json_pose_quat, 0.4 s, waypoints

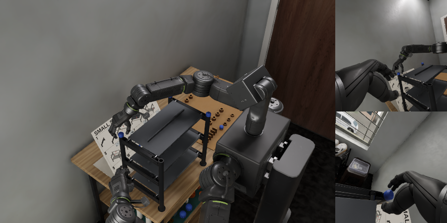R 549 177 356, 3 3 -100, 50 87 4, 38, tips 12 14 104, 20 64 105, 5 64 105, -9 34 55, -18 33 48. L 321 374 437, 21 -72 -67, -81 26 -53, 31, tips 8 -18 104, 18 -61 105, 4 -62 105, -8 -34 56, -18 -33 50. Base. Camera -217 886 1407, 44 -60 -67, -80 -59 0
{"right": {"position": [0.549, 0.177, 0.356], "rotation": [0.009, 0.258, 0.966, 0.016], "gripper": 0.038, "thumb": [0.012, 0.014, 0.104], "index": [0.020, 0.064, 0.105], "middle": [0.005, 0.064, 0.105], "ring": [-0.009, 0.034, 0.055], "little": [-0.018, 0.033, 0.048]}, "left": {"position": [0.321, 0.374, 0.437], "rotation": [0.103, 0.464, -0.786, 0.396], "gripper": 0.031, "thumb": [0.008, -0.018, 0.104], "index": [0.018, -0.061, 0.105], "middle": [0.004, -0.062, 0.105], "ring": [-0.008, -0.034, 0.056], "little": [-0.018, -0.033, 0.050]}, "base": [0.000, 0.000, 0.000]}

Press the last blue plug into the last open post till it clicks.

{"right": {"position": [0.546, 0.165, 0.385], "gripper": 0.040, "thumb": [0.012, 0.013, 0.104], "index": [0.020, 0.065, 0.105], "middle": [0.005, 0.066, 0.105], "little": [-0.017, 0.033, 0.050]}, "left": {"position": [0.322, 0.380, 0.435], "rotation": [0.102, 0.464, -0.786, 0.395], "thumb": [0.008, -0.017, 0.104], "index": [0.018, -0.062, 0.105], "ring": [-0.008, -0.034, 0.055], "little": [-0.017, -0.033, 0.050]}}
